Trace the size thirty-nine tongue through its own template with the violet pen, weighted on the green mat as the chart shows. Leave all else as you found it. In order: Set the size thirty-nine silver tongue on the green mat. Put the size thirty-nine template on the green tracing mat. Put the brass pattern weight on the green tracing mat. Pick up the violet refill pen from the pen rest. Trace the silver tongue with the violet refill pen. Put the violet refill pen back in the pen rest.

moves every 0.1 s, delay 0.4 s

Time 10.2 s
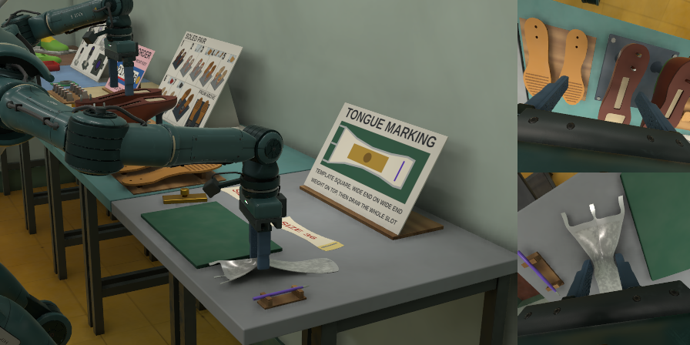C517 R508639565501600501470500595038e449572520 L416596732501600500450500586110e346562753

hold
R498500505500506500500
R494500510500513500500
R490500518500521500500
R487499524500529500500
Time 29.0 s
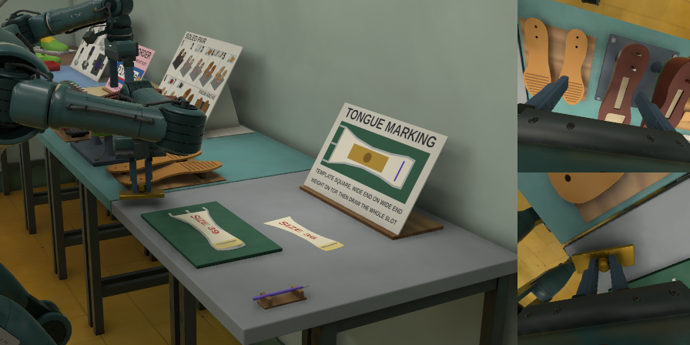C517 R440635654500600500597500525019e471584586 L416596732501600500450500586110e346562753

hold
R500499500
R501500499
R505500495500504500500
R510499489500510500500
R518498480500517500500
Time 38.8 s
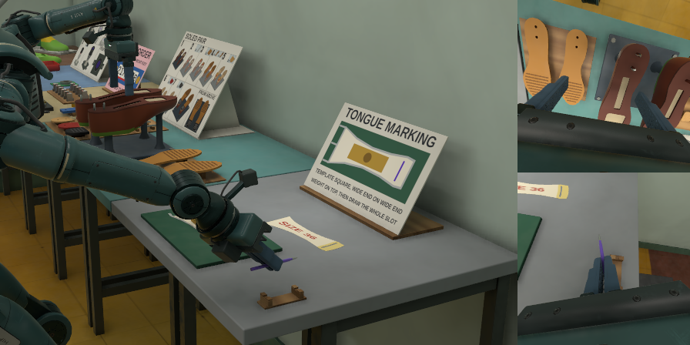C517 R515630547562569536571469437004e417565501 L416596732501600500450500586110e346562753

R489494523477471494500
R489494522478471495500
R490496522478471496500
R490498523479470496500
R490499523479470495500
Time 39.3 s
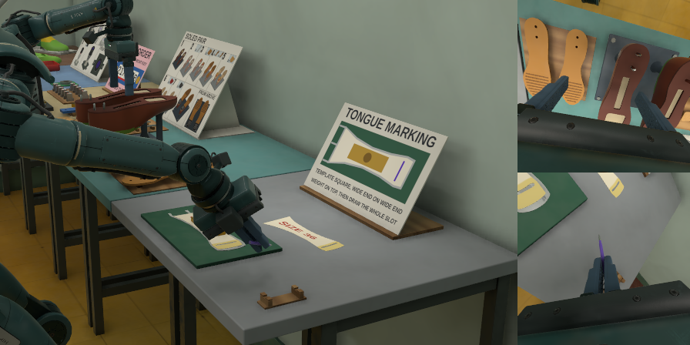C517 R509627559555577532581442501004e419563502 L416596732501600500450500586110e346562753

R490501522480470496500
R489502522481469497500
R490502522481468497500
R490502522482468497500
R490502523483468498500
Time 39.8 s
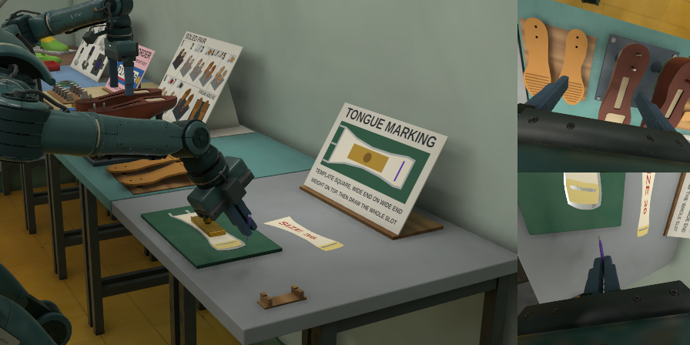C517 R503625571547584526555449566004e425563504 L416596732501600500450500586110e346562753

R489502523483467498500
R489502522484467498500
R491501519486471499500
R493501516489475499500
R495501512493482499500
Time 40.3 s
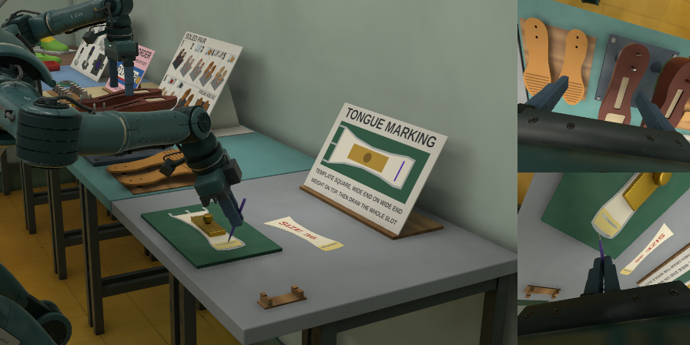C517 R497627584537590521500477597004e435567509 L416596732501600500450500586110e346562753

R496501507495489500500
R498500503497494500500
hold
hold
R500503501
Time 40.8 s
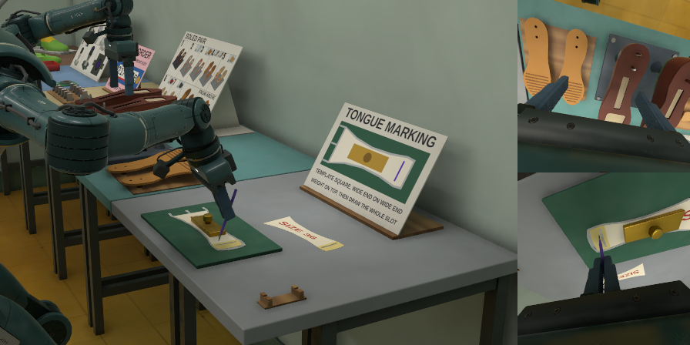C517 R493627592531593517455499589004e444571515 L416596732501600500450500586110e346562753

R499505501
R499505501
R500505501501499500500
R500504500
R500503499
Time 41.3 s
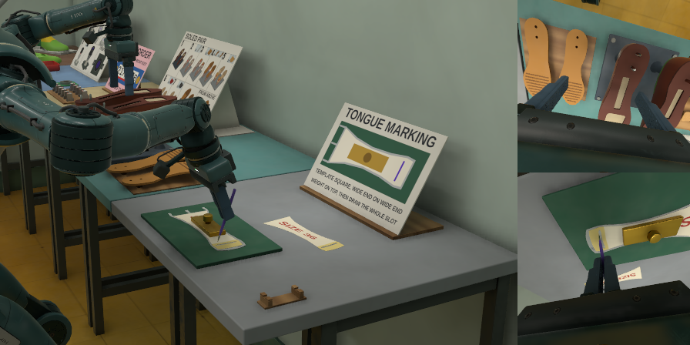C517 R492628593531594517452500588004e445571516 L416596732501600500450500586110e346562753

hold
R500501500
hold
hold
hold
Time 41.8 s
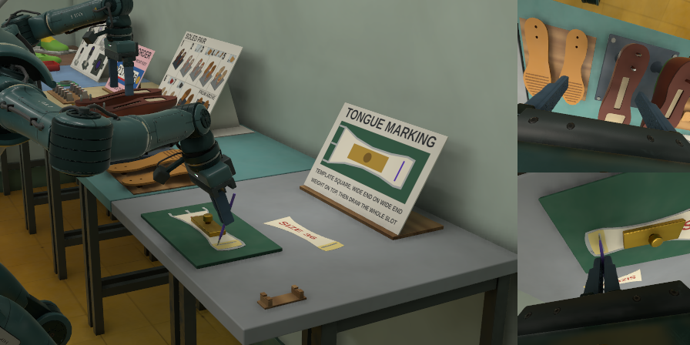C517 R492630593531594518451500587004e445572516 L416596732501600500450500586110e346562753

R499501500
R500500501
R502500501
R504500502e505498503
R505500502
R505500503
R505500502
R506500502
R505500503
R505500503
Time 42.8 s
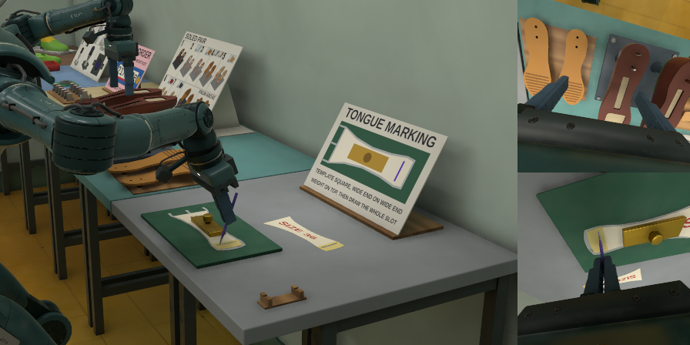C517 R493630594530594517451500587004e446571517 L416596732501600500450500586110e346562753

R505500502
R505500502
R505500503
R505500503
R505500503
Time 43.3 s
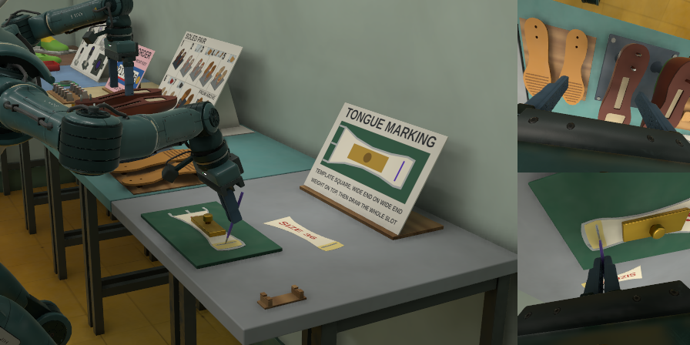C517 R496630595530594518451499587004e448572518 L416596732501600500450500586110e346562753

R504500503
R504501503
R504501502
R503500501
hold
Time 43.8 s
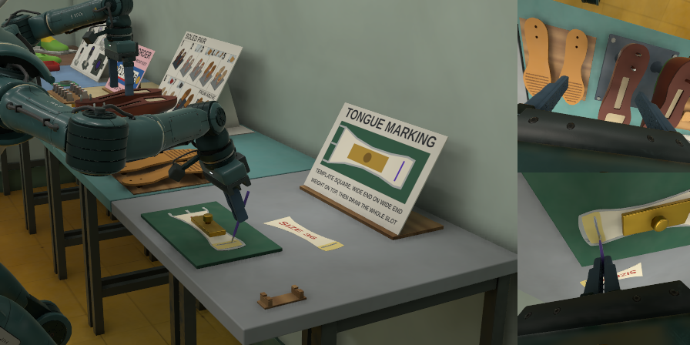C517 R499630597530594518451499587004e450573520 L416596732501600500450500586110e346562753

hold
hold
R500498499500501500500
R501496498501503500500
R502494494504509500500
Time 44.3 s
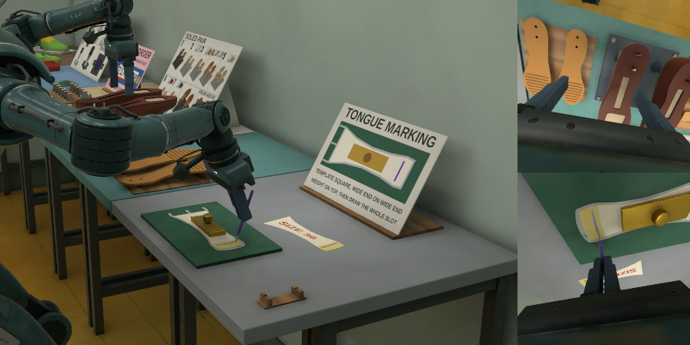C517 R501630598530594518451500587004e451573521 L416596732501600500450500586110e346562753

R503493488507517501500
R505495482511525501500
R507497478514530501500
R507498476516533502500
R507499476517534502500
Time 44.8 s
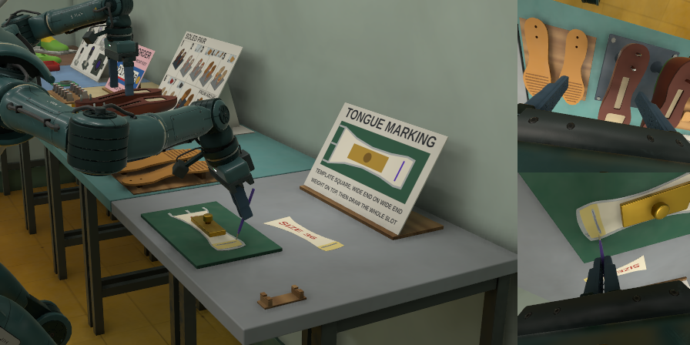C517 R501628596532593518460496592004e450573520 L416596732501600500450500586110e346562753

R507499475518534503500
R508499474519533503500
R508499474520533503500
R507499475520533504500
R507501475521532504500e482496491
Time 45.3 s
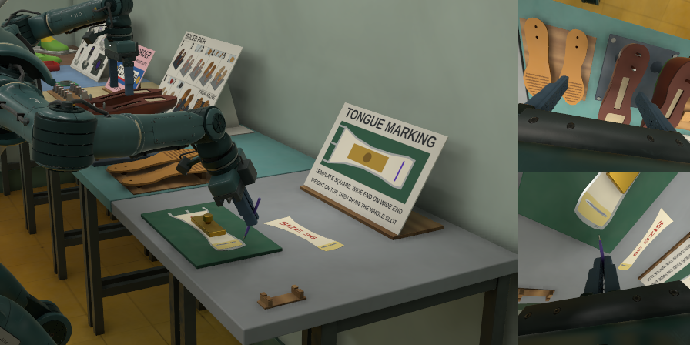C517 R505627584541588523519467592004e440569512 L416596732501600500450500586110e346562753

R507502475522532504500e482498492
R507504475522531505500
R507506474523530506500
R507508475524530506500
R507508475524530506500
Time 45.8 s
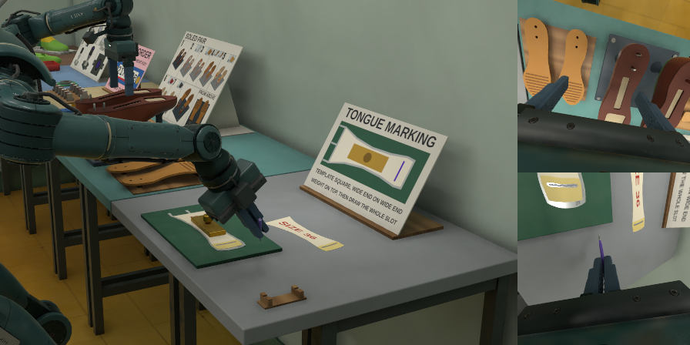C517 R509626571549583528565444551004e429565506 L416596732501600500450500586110e346562753

R507508474524529506500
R507508475525528507500
R507508475526527507500
R507508475526526507500e495506498
R506508477524524507500e495509498
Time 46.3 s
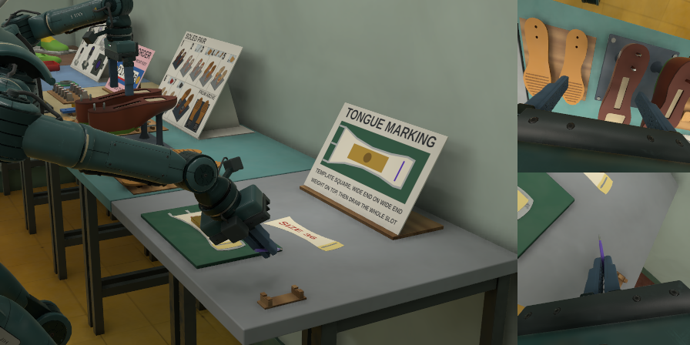C517 R514630556558574534582449472004e422563503 L416596732501600500450500586110e346562753

R506509480521521506500
R504510485516515504500
R502510491510508502500
R501510496504504501500
R500509499
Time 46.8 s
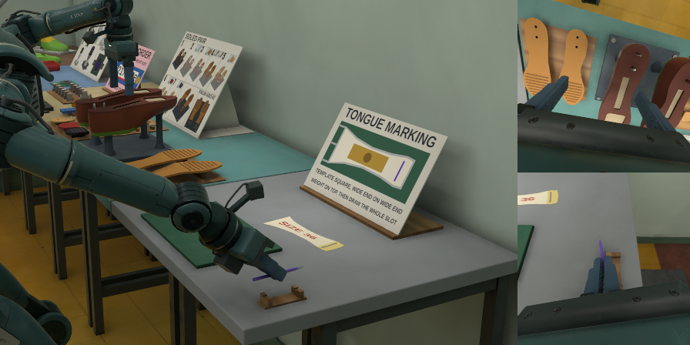C517 R518635542565566537559488420004e419565502 L416596732501600500450500586110e346562753

R500506500
R500503501
hold
hold
R500500500
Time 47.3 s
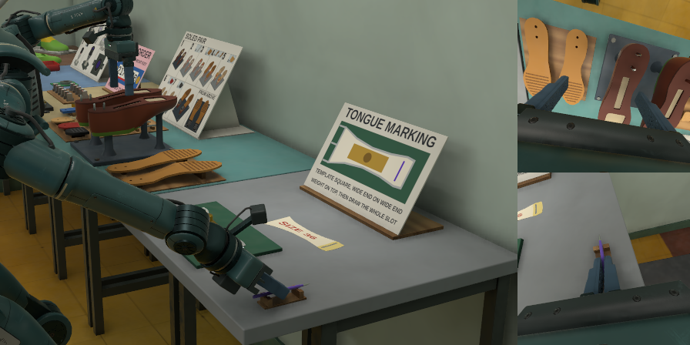C517 R519640539567564538549500413004e419568502 L416596732501600500450500586110e346562753

hold
R500500500500500500516
hold
hold
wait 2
R500497500
